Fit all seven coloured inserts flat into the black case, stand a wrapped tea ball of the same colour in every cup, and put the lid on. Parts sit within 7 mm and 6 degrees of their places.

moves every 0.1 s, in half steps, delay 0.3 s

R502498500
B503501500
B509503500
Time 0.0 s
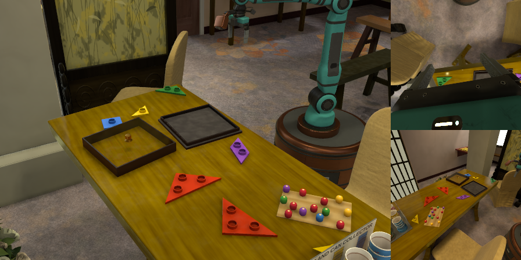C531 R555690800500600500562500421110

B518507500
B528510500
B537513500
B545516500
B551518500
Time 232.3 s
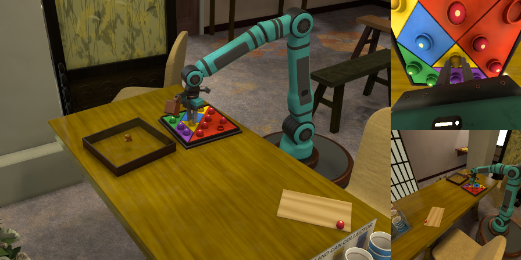C531 R494751687500600499570500428025

hold
R502496502
R502488502
R502478500
R502464498
R505454495
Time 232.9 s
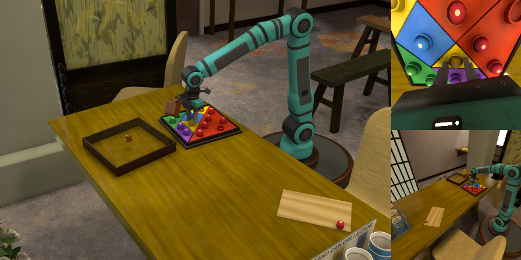C531 R494752687499600499570500428035

R515446485500502500500
R528446468
R544454445
R559466425500502500500
R568480411
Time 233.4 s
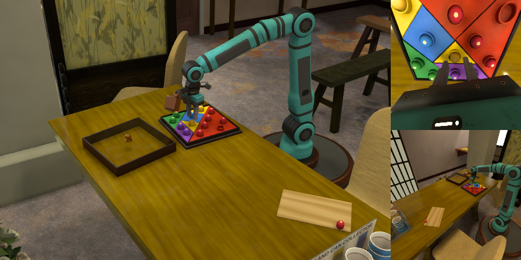C531 R495744686499600499569500428035

R574490406500502498500
R575498404500502498500
R575498404
R576498406498504500500
R576498406
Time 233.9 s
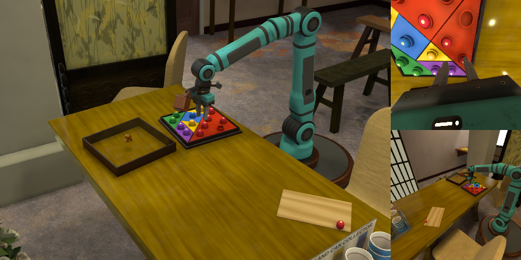C531 R507738669499600500568501427035

R576498406
R575498404500502498500
R575498404
R575498404500504498500
R575498404
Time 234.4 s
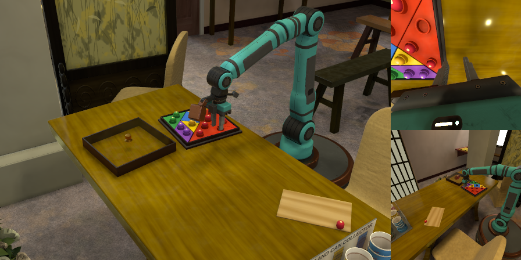C531 R524738647499600500567501426035

R575498404
R575500404498502500500
R576500406
R574498406498504500500
R574498406
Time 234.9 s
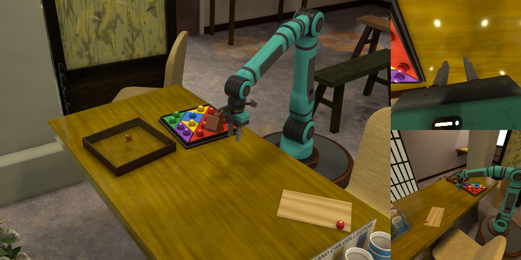C531 R541737625499600500565501424035

R573498404500504498500
R573498404
R574498406
R574498406498502498500
R574498406
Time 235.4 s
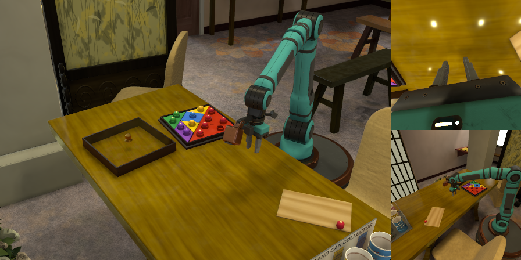C531 R558738603499600500564501423035

R574498406500504498500
R574498406
R574498406
R574498406498502500500
R574496406
